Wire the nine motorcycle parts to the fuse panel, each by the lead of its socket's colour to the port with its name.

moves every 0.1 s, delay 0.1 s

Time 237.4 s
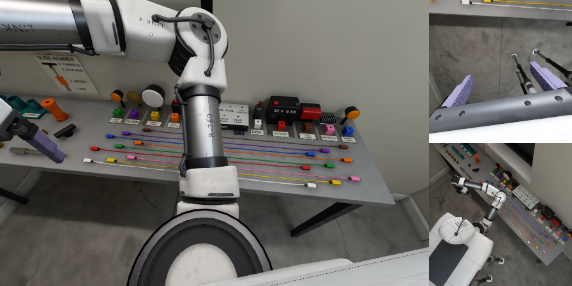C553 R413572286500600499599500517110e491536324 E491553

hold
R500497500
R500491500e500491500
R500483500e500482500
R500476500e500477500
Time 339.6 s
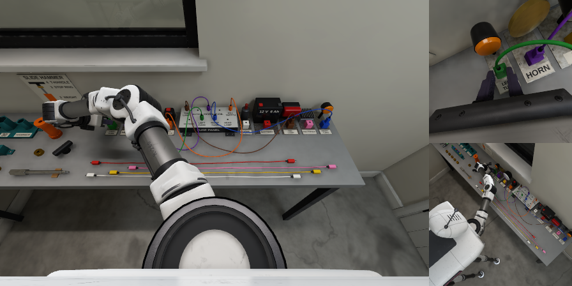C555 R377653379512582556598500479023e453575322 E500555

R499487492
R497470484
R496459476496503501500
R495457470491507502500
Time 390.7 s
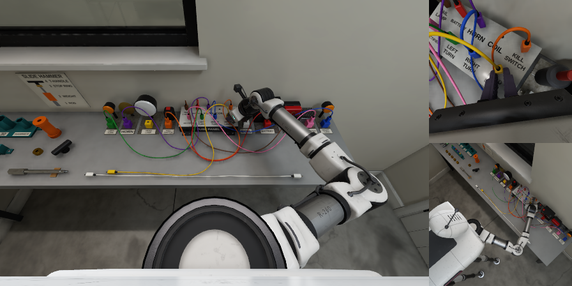C555 R514650384459582539570501572012e579599280 E500555

hold
hold
hold
R503492496
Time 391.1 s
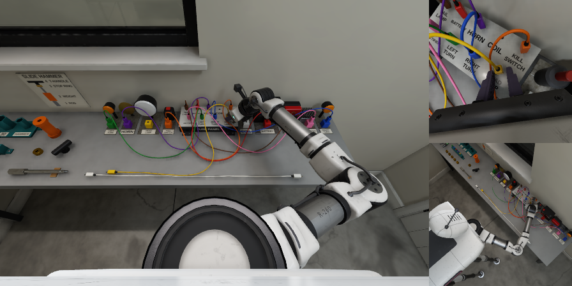C555 R515650385459582540570500571023e579599280 E500555

R508476491
R511461486500497500500
R510453481499492499500
R500457479497482496500
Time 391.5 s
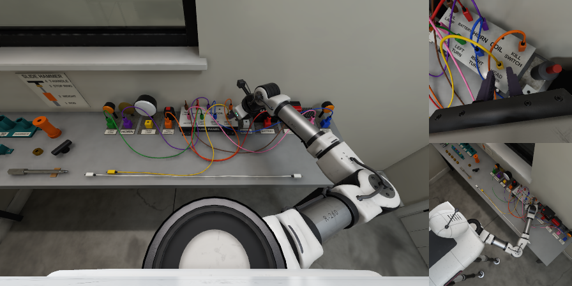C555 R517640381459582539569500572023e582595276 E500555

R485469480495470492500
R473482482494462490500
R468490484495459489500e483484539
R467493486497459489500
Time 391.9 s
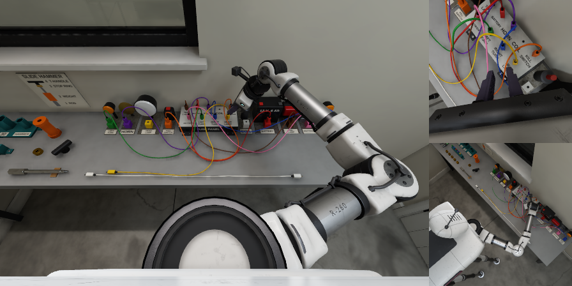C555 R513627373456588518536499593023e581584282 E500555

R467494487499459488500
R467494486501459488500
R466494486503460489500
R465495485505460489500
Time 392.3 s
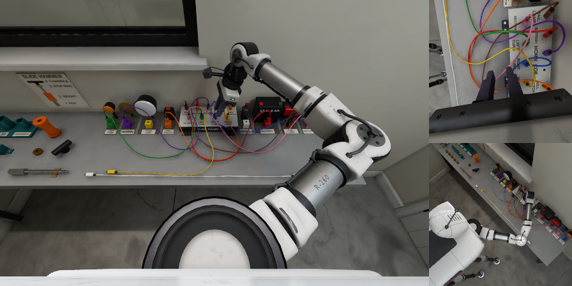C555 R499624366469595493476500597023e572577298 E500555

R465496485506460489500
R464497483508460490500e475488524
R463498482510460491500e478492520
R461499481512460493500e478491518
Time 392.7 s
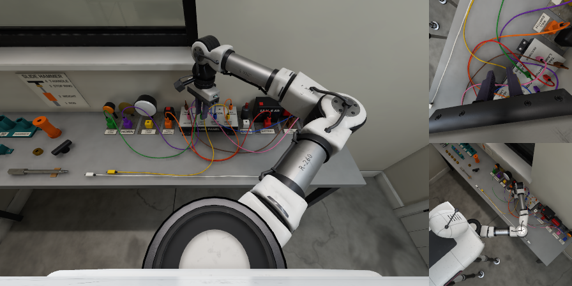C555 R484622360491599490425500566023e561570310 E500555

R460500481513461495500
R459502479514461496500
R458504477515461498500
R457506475515462501500
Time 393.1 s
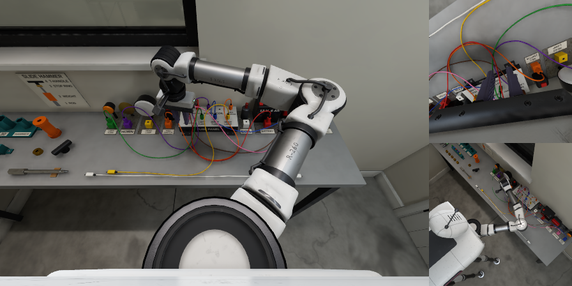C555 R467622351501600507401500513023e553566317 E500555

R455507473515462503500
R454508472516462506500
R453510470516462508500
R453513469515462511500
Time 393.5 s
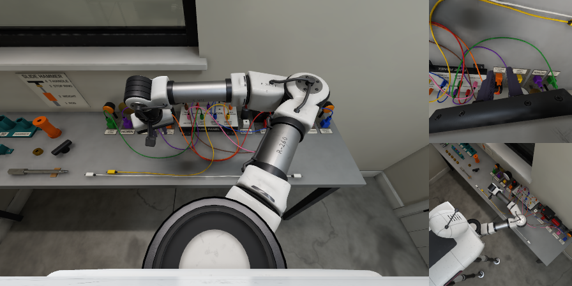C555 R448625340487595528410500457023e547567321 E500555

R454515469513462513500
R454518472512463515500
R455523474510464518500
R459529479508466519500
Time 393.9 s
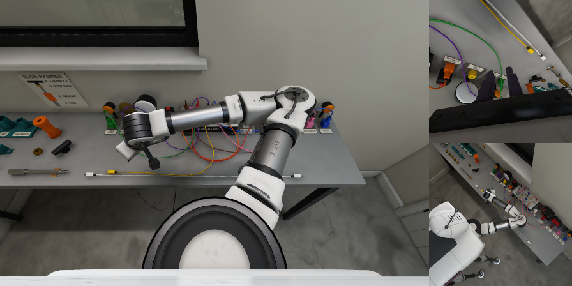C555 R428631326453583530446500416023e545578322 E500555

R465534488506471519500
R472536495503477517500
R479533498501482514500
R487524501500488510500
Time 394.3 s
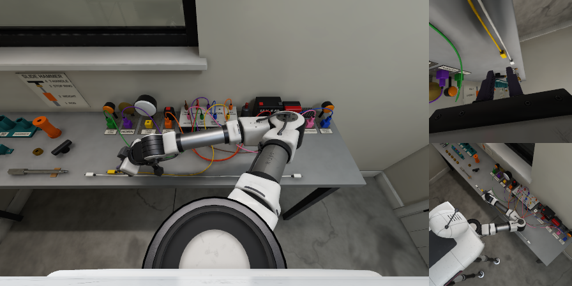C555 R412644319424565510487500401023e547594319 E500555

R495512502500495505500
hold
hold
hold
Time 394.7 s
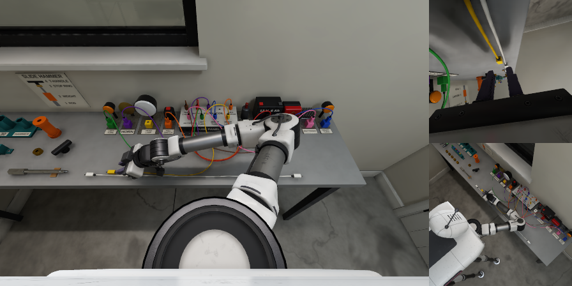C555 R409650319418557502498500400023e546595320 E500555

hold
hold
R500501501
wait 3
R487503500500499500500
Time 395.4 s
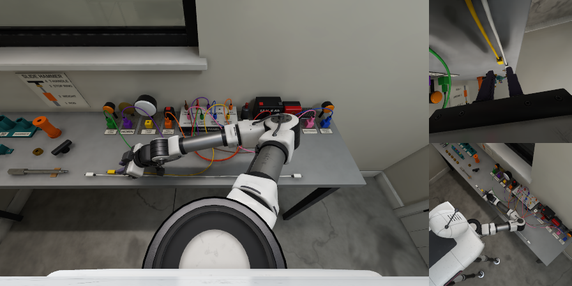C555 R409651320418557502498500400023e546595320 E500555

R475507501500498500500e475508512
R471511501e472511512
R476512501500499500500
R483513500
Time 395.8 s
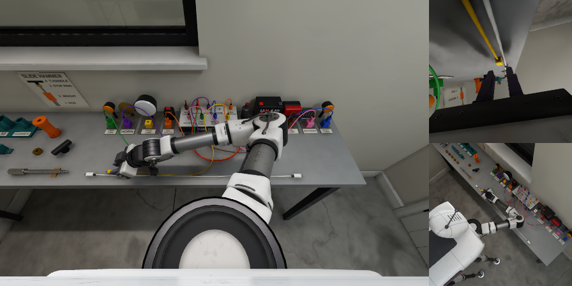C555 R401653320418557500500500400023e538598323 E500555

R490513500500500500476
R496508500
hold
hold
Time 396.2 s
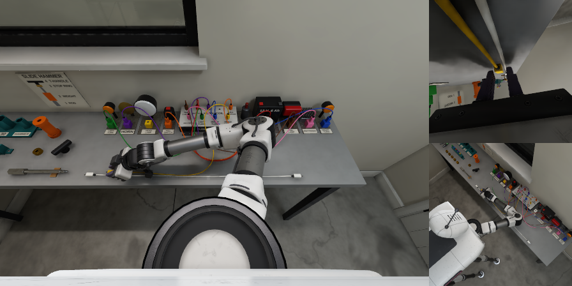C555 R396658320418558499501500400022e532603324 E500555

R500500500
hold
R500498501
R502487506500497496500
R504474511501495490500
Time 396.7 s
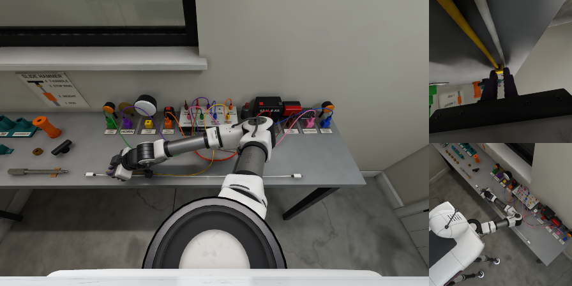C555 R396658320418558500500500400012e532603324 E500555

R505464516501493486500e478417519
R506460519501491484500
R508462524502488480500e485458504
R510467527504486477500e483480503
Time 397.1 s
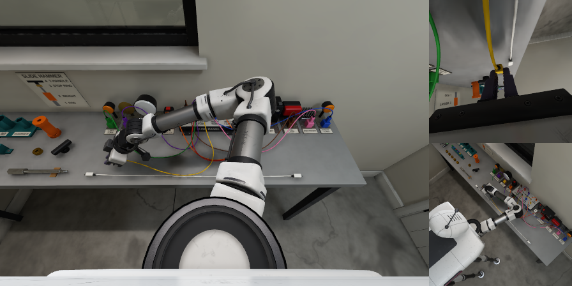C555 R398644327431572493510501401012e525571331 E500555

R513476528504484476500
R513482529506483476500
R513489529508483476500
R513492531510483477500
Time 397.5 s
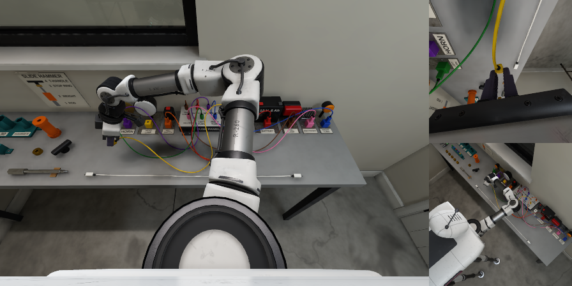C555 R403633339461591487533500406012e514562333 E500555

R513494532512483477500
R513496532513483478500
R514497532515483479500
R515498532516482480500
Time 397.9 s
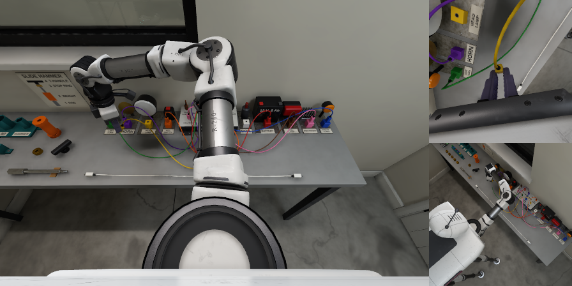C555 R408630352495600497557500418012e498553332 E500555

R515499533517482482500
R515501533518483483500
R515508534519483484500
R515516533520483486500e493505501
